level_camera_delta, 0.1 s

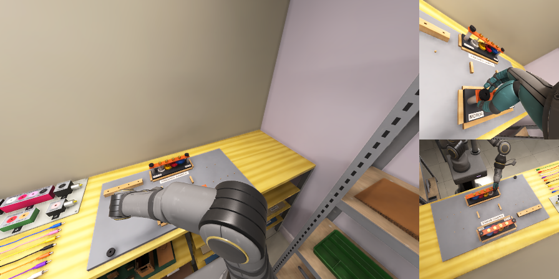R -205 529 330, 2 100 5, 27 -5 96, 30, tips 12 18 104, 20 60 105, 5 60 105. Base. Camera 624, 0 55 83, 100 0 0

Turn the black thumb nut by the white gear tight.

R499499501500474500501t500500500i500500500m501501500
